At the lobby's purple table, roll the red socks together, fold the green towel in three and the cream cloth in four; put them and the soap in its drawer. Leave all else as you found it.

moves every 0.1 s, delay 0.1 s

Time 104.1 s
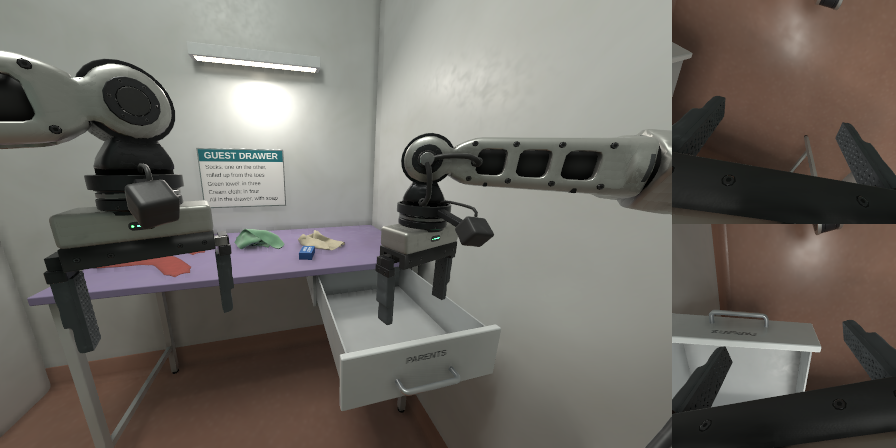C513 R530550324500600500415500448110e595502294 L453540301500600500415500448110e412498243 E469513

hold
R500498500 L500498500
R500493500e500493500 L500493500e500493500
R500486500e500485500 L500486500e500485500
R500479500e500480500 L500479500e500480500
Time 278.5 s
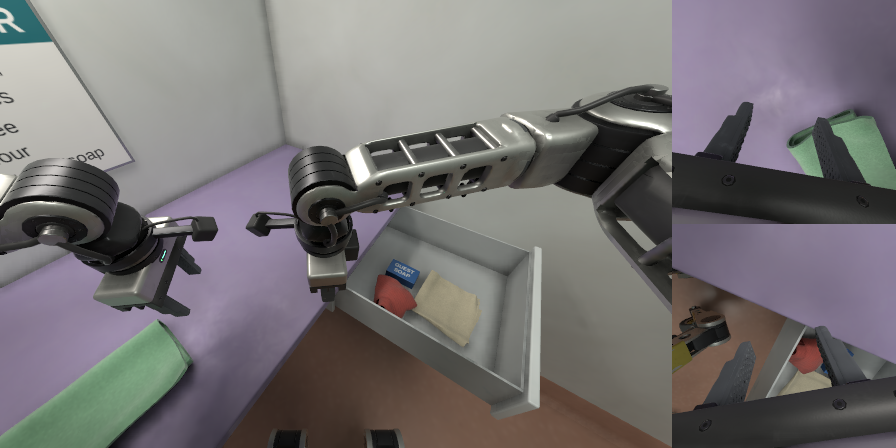C543 R495582304499599517490483598060e567521302 L438582298498598517510517402060e374523256 E500543

R499500500500499500500 B500500554
L499500499 B500500561
B500500567
B500500572
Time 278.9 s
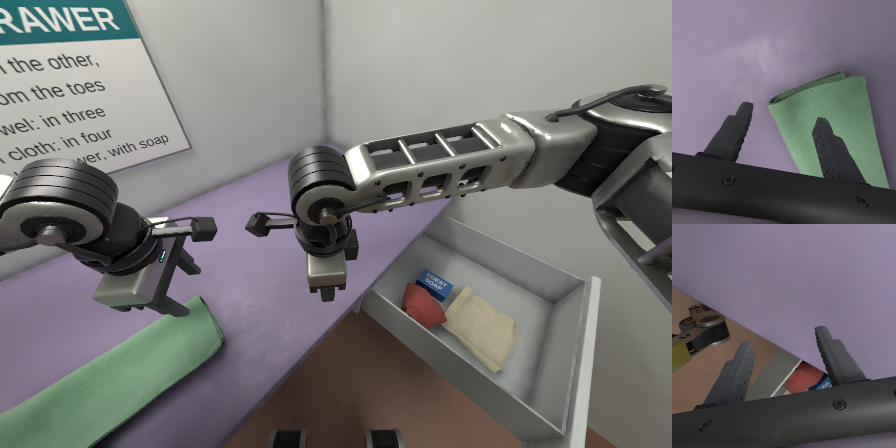C543 R495582304499599517489483598060e567521302 L438582297498598517510517402060e374523256 E500543

B500500575
B500500577
B500500578
B500500576
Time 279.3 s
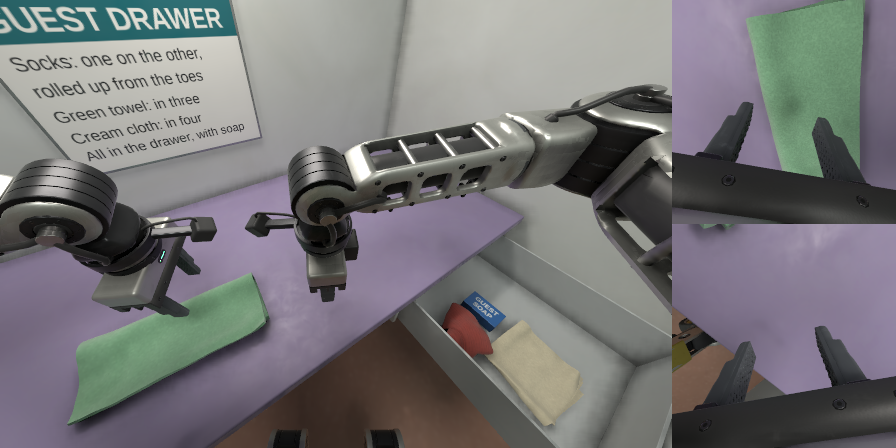C543 R495582304499599517490483598060e567521302 L438582297498598517510517402060e374523256 E500543

B500500573
B500500570
B500500565
B500500558
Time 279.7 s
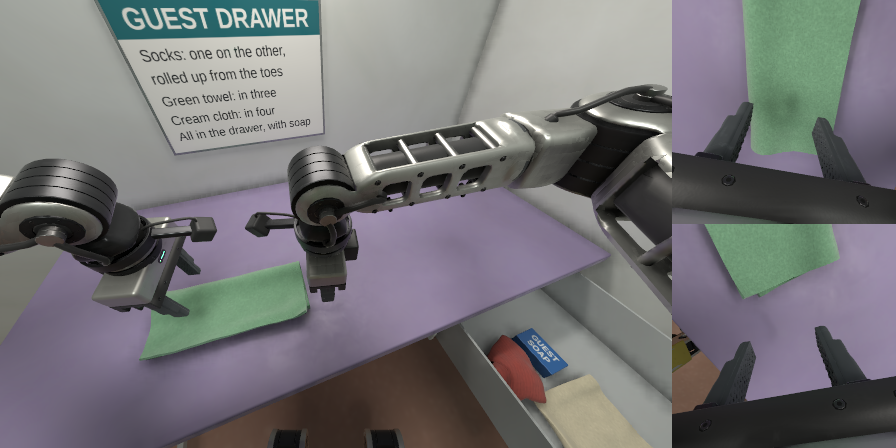C543 R495582304499599517490483598060e567521302 L438582297498598517510518402060e374523256 E500543

B500500549
B500500541
B500500531
L501500501 B500500521
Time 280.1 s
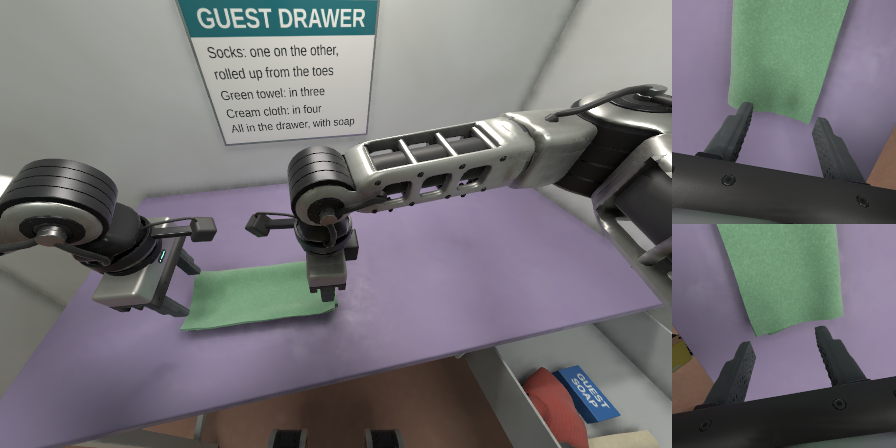C543 R495582304499599517490483598060e567521302 L438582297499598517510518402060e374523256 E500543

R501500500 B500500511
hold
hold
hold
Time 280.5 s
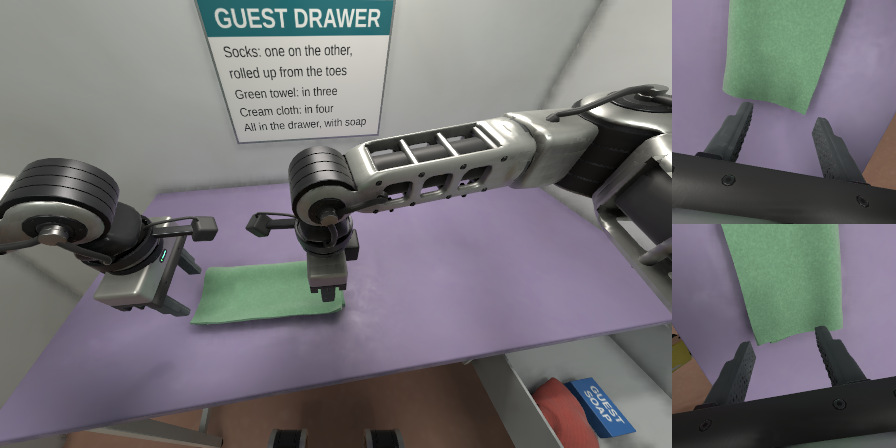C543 R495582304499599517490483598060e567521302 L438582298498598517510517402060e374523256 E500543

hold
R504519498499500500506 L502519499
R507538495 L504538498
R506539495499500500500 L504539498
R504531497 L502531499
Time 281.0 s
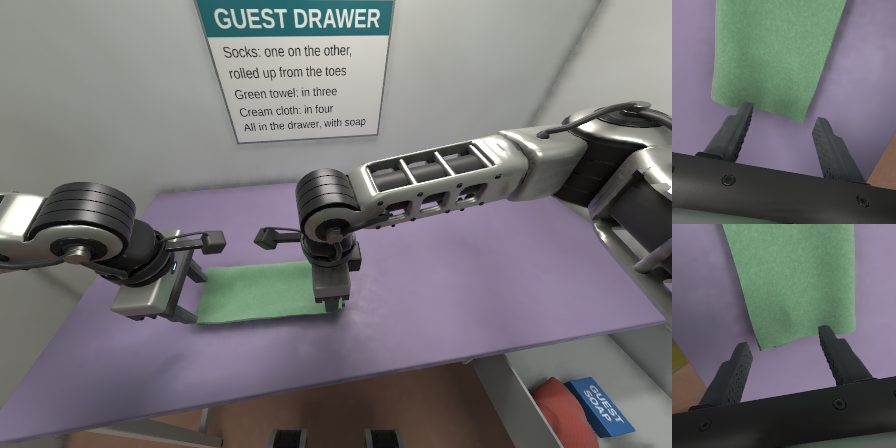C543 R497592302499599516490484598066e569528302 L439592297498599517510517402060e375527259 E500543

R502523498 L501523499
R501517499 L500516499
R500509500 L500508500
L500503500
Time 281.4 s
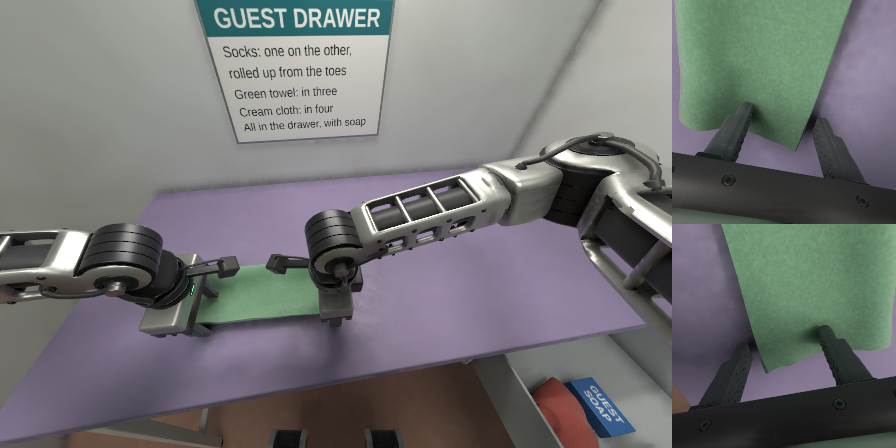C543 R498602302499599516490484598066e569532302 L440602297498598517510517402060e376529260 E500543

hold
R500501500500500501460 L500500500500500500460
R500501500500500501460 L500500500500500500460
R500501501500501500460 L500500500500500500460
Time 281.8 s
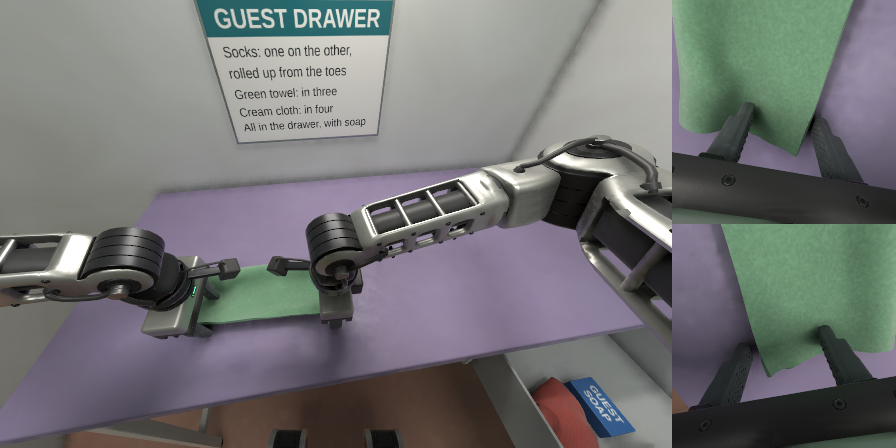C543 R498602302498599516490484598042e569532302 L440602297498598518510518402027e376530260 E500543

R500500500499500499490 L499501499500500500490
R500501499499500499491 L499502500499500500494
R500502500500500500491 L500502500499500500493
R501502500500500500492 L500501500500500500494
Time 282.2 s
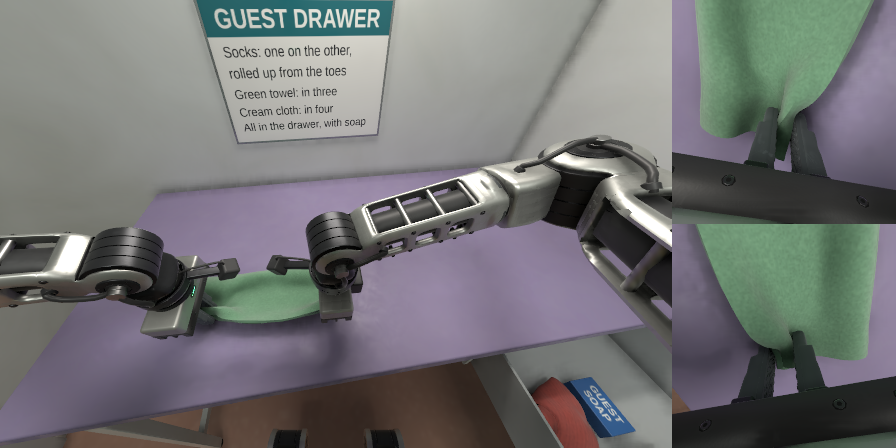C543 R498602302498599516490484598017e569532302 L440602297499598518510518402013e376529260 E500543

R501502499499500500493 L499502500500500500494
R501502499499500500494 L499502500499500500494
hold
hold
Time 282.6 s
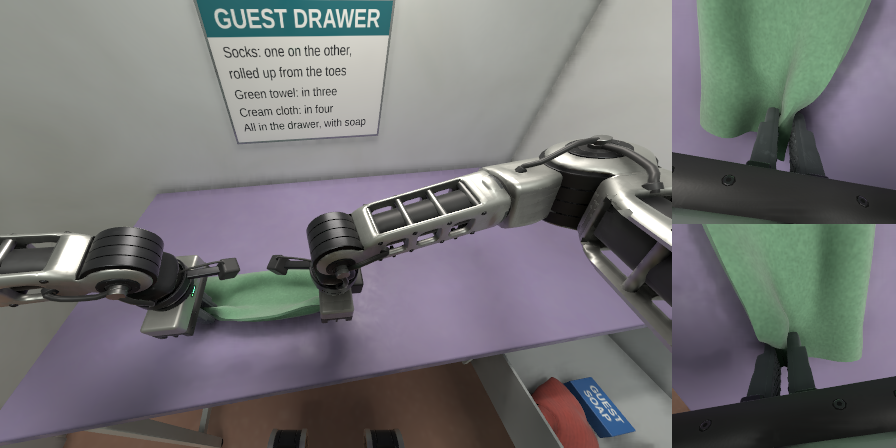C543 R498602302498599516490484598008e569532302 L440601297499598518510518402012e376530260 E500543

hold
hold
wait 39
R502487508500501499500 L501487509
R503472517e502492499 L502472518500501501500e504486508
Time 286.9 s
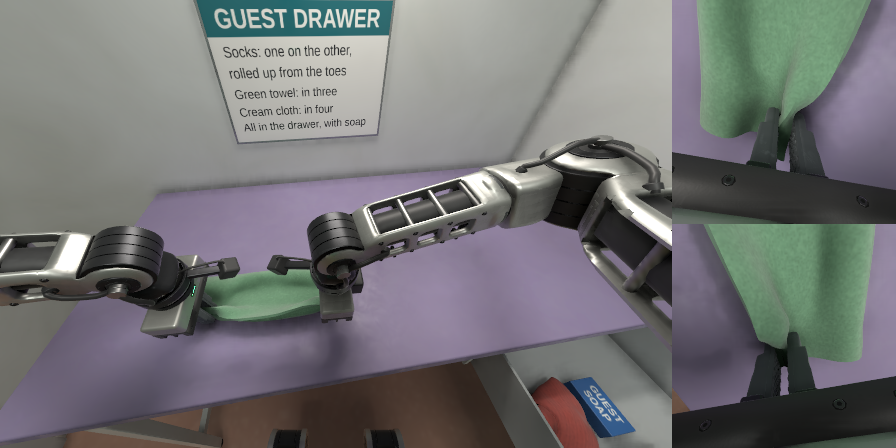C543 R498601302498599516490484598008e570531302 L440601297499598517510517402012e376529261 E500543

R504465520501502500500e507479499 L504465521500502500500e503490506
R506465519e508473498 L507465521500502500500e506485511
R510465519501502500500 L510466521500502500500
R515465520500502500500 L514465523500502501500
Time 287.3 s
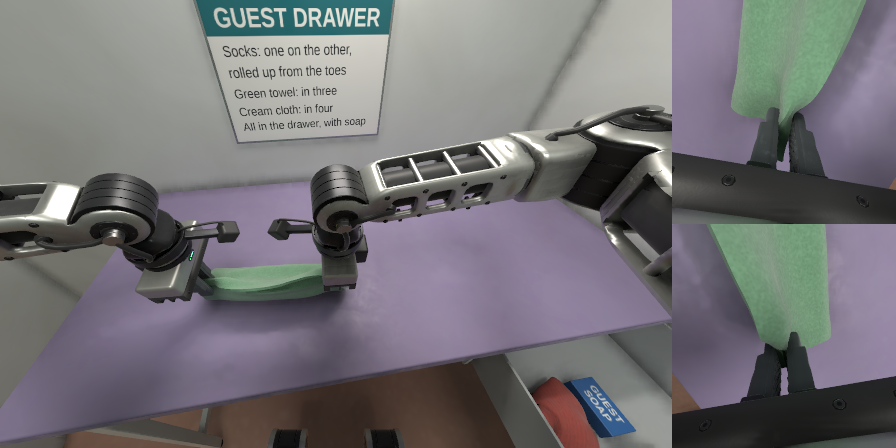C543 R500587310498599517492483598008e572524302 L442587305499598517508517402012e378524264 E500543

R519466519500502500500 L519466523500502500500
R523466518500503500500 L523466524500503500500
R525467518500503500500 L525466524500503500500
R526467518500503499500 L526466524501503500500e525480523
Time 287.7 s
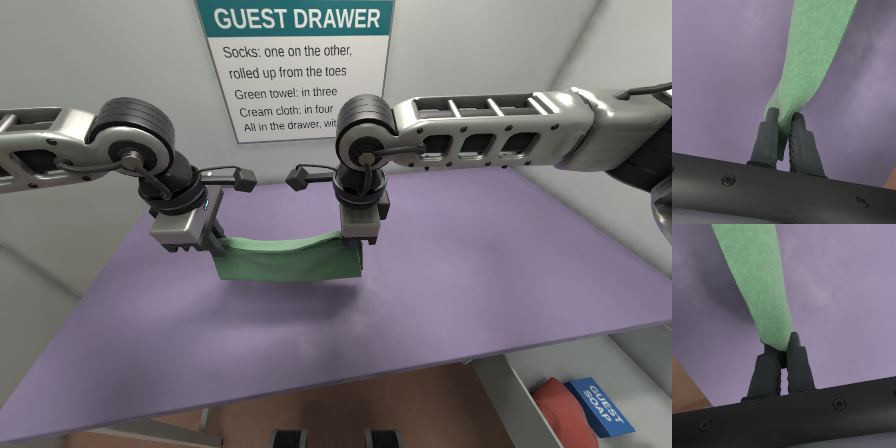C543 R509570319499599517496483598008e582515297 L451570317499599517504517402012e388515277 E500543

R526466518500503499500 L525467524501503500500
R524468517500503500500 L523469522500503500500
R515481510 L515481513
hold
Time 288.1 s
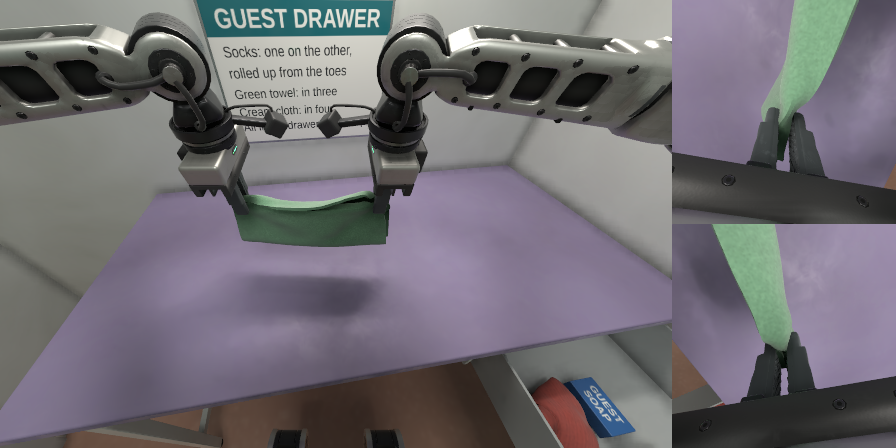C543 R520556327500599517500483599008e588510293 L462556327500599517500517401012e398508285 E500543

R499500500
hold
hold
hold
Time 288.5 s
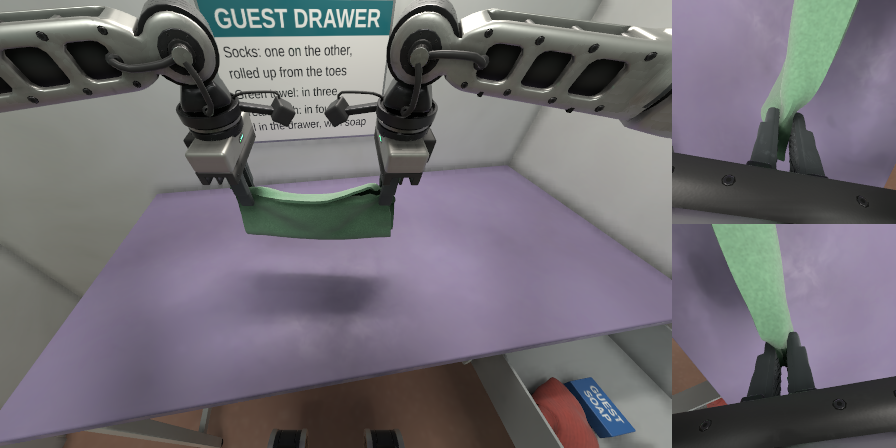C543 R520556327500599517500483599008e588510294 L462556327500598517500517402012e398508285 E500543

hold
L500500500
hold
R500500500500501500500
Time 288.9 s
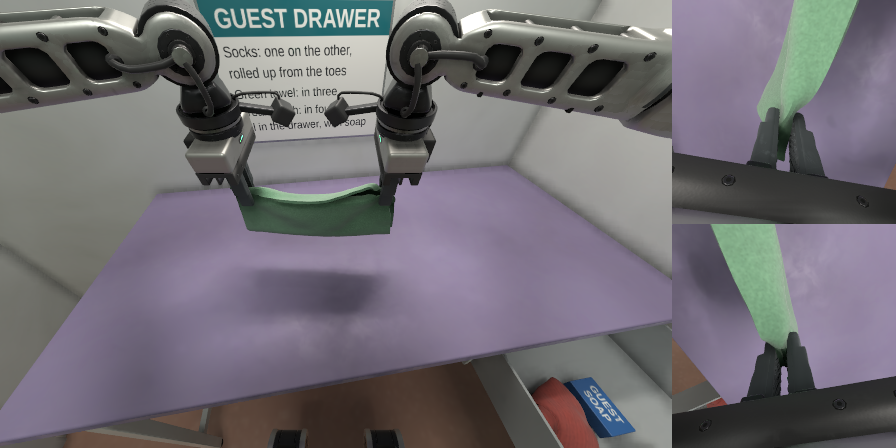C543 R520556327500599517500483599008e588510294 L462556327500599517500517401012e398508285 E500543

hold
hold
hold
hold
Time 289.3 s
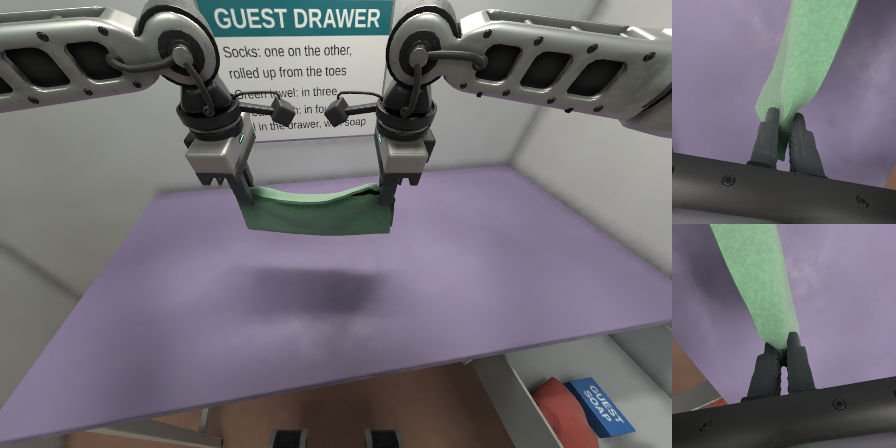C543 R520556327500599517501483599008e588510294 L462556327500599517500517401012e398508285 E500543

hold
hold
hold
hold
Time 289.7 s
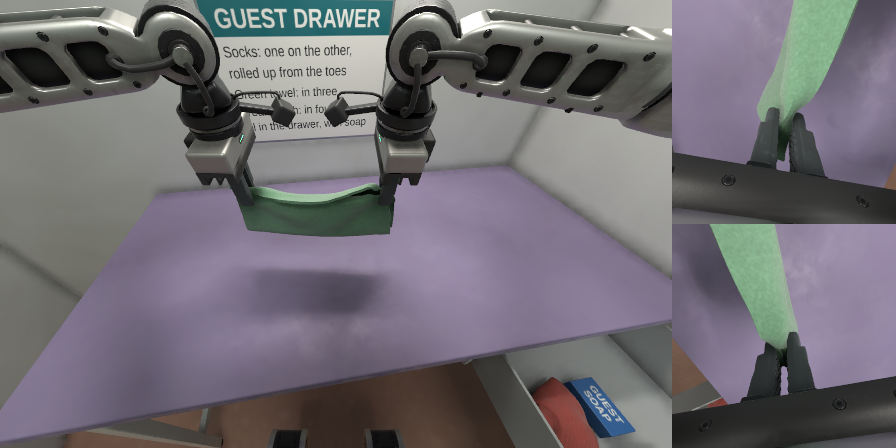C543 R520556327500599517500483599008e588510294 L462556327500599517500517401012e398508285 E500543

hold
hold
hold
hold
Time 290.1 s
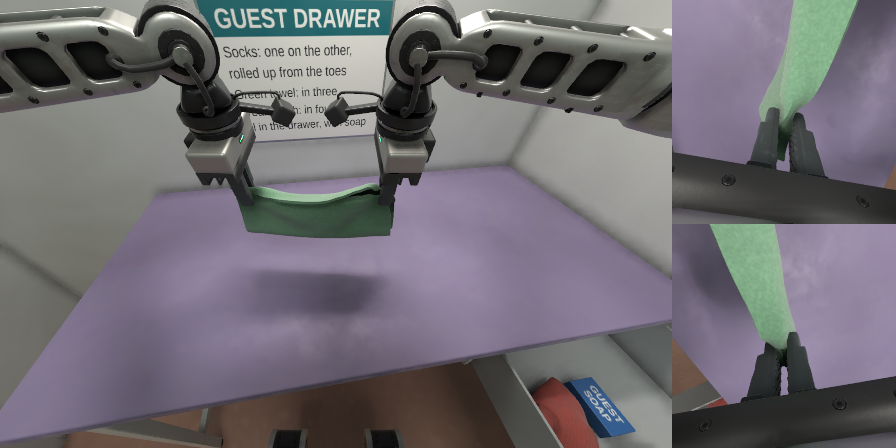C543 R520556327500599517500483599008e588510294 L462556327500599517500517401012e398508285 E500543

hold
hold
hold
B500500499
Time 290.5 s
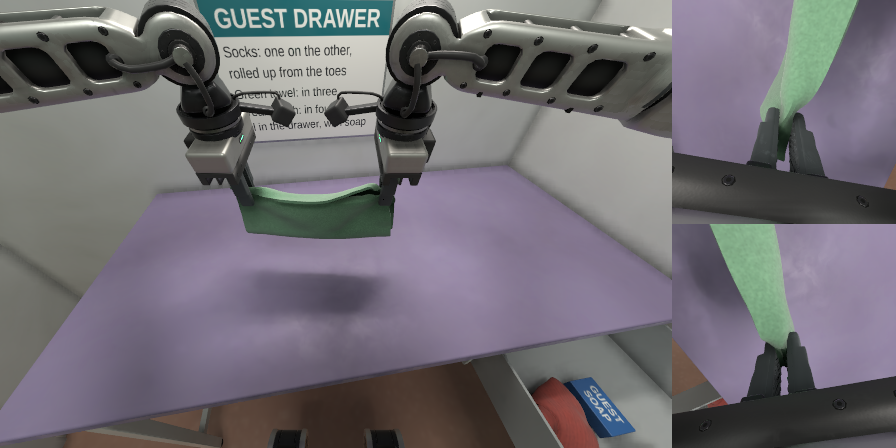C543 R520556327500599517500483599008e588510294 L462556327500599517500517401012e398508285 E500543

B500500495
B500500488
B500500480
R501500500 B500500473
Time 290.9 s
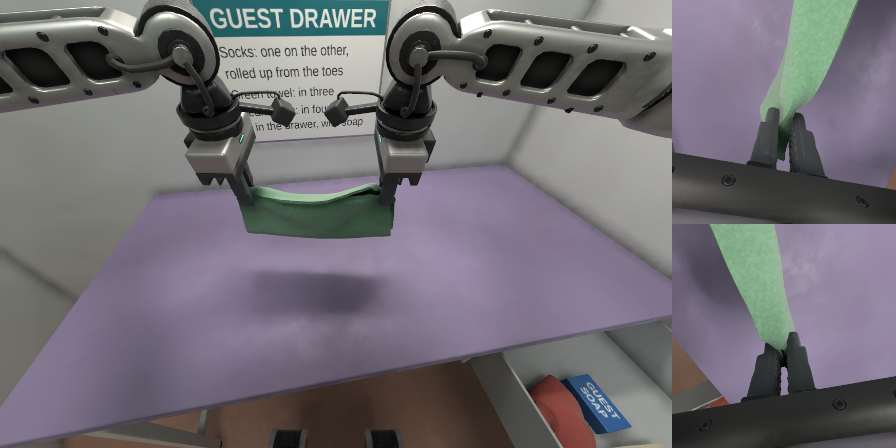C543 R520556327500599517501483599008e589510293 L462556327500599517500517401012e399508286 E500543

B500500466
L501500500 B500500459
B500500453
R501500500 B500500448
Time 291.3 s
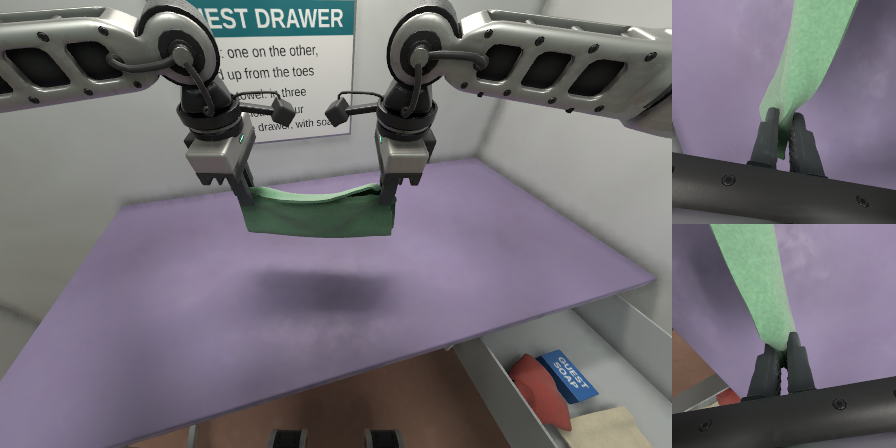C543 R521556327500599517500483599008e588510294 L462556327500599517500517401012e398508285 E500543

B500500443
B500500438
B500500433
B500500429
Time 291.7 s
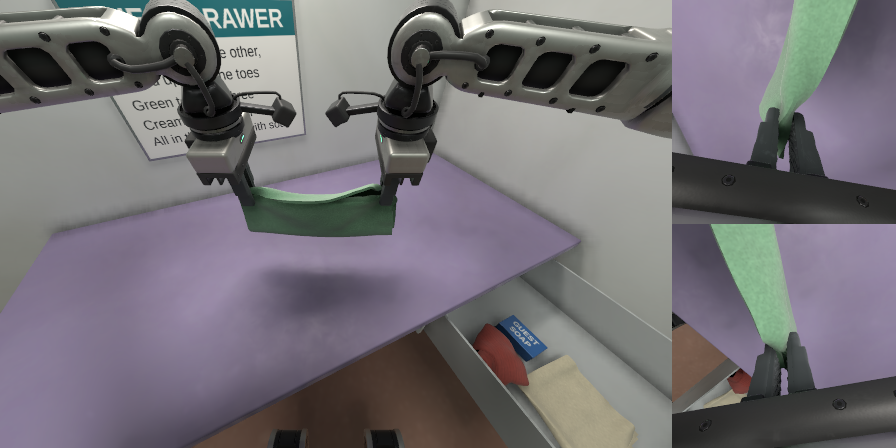C543 R521556327500599517500483599008e590510291 L462556327500599517500517401012e400508288 E500543

L501500500 B500500425
B500500423
B500500421
B500500419
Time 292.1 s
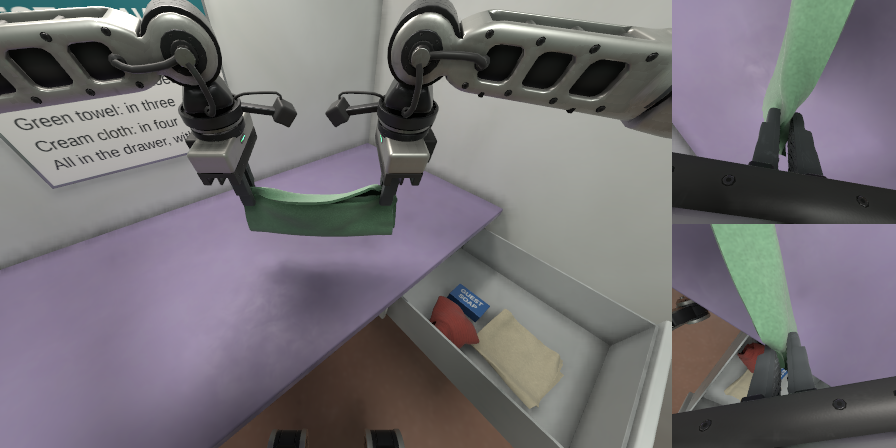C543 R521556327500599517500483599008e591510291 L462556327500599517500517401009e401508288 E500543

L500499500 B500500418
R501500500 B500500418
B500500419
B500500420
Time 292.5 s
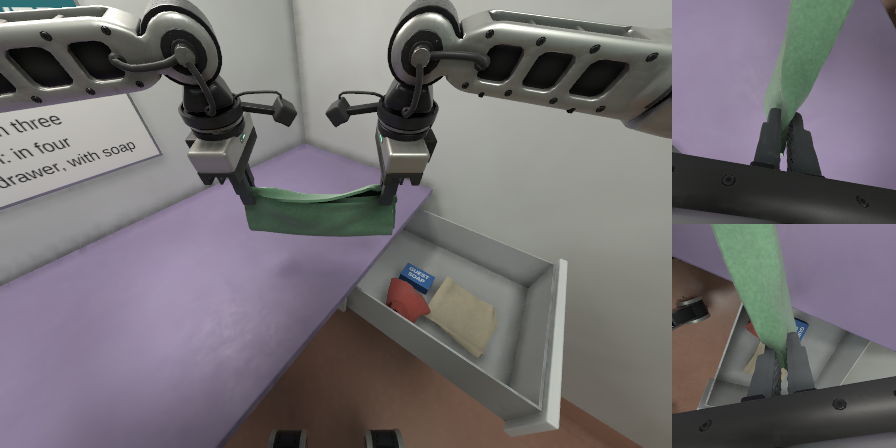C543 R521556327500599517500483599008e591510290 L462556327500599517500517401008e401508288 E500543

L500500500501501500500 B500500422
B500500424
B500500427
B500500430
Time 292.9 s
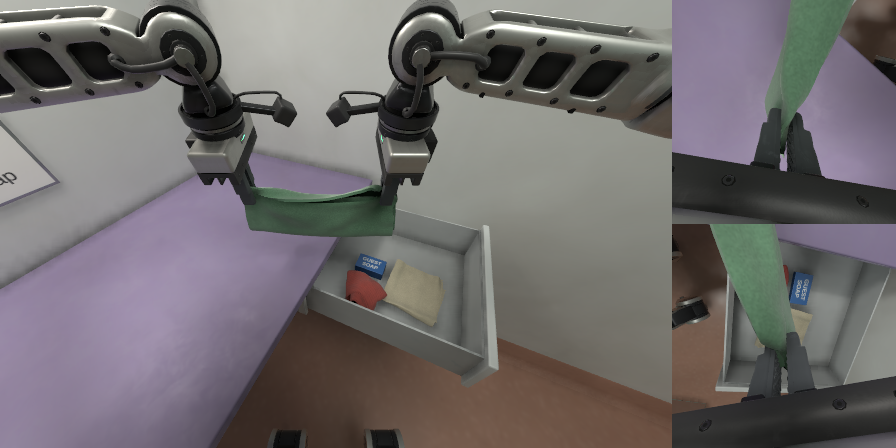C543 R521556327500599517500483599008e591510291 L462556327500598518499518402008e400508288 E500543

B500500434
L499500500 B500500439
R499500500 B500500445
B500500450
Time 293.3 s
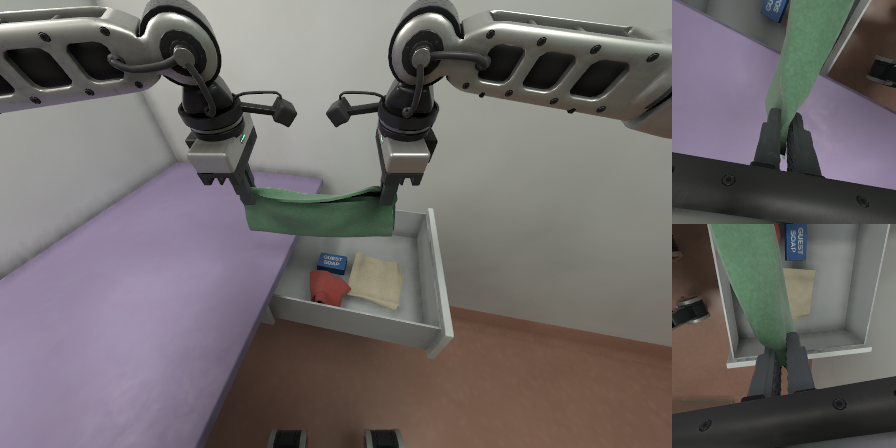C543 R521556327500599517500483599008e590510292 L462556327500598518499518402008e400508287 E500543

B500500456
B500500462
L499500499 B500500469
B500500476
